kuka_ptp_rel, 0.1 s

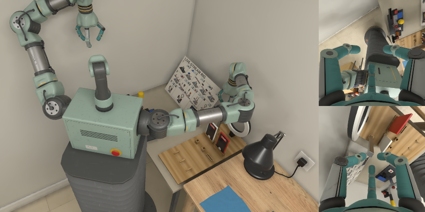R joints 104 72 -106 80 -120 107 23, 461 -552 304, 0 0 -100, -64 77 0, 32, tips 0 -24 147, 20 12 146, -21 12 146. L joints 140 34 -91 94 -104 147 -37, 362 171 651, -1 0 -100, 69 -72 -1, 59, tips 0 38 139, 32 -19 139, -32 -19 139. Torso joints 496. Base. Camera -613 -287 1340, 68 7 -73, 17 -98 6

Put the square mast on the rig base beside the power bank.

R: PTP_REL {A1 -1.28, A2 -0.01, A3 0.25, A4 -0.02, A5 0.46, A6 -1.40, A7 0.68}
R: GRIP(31.9)
L: GRIP(59.3)
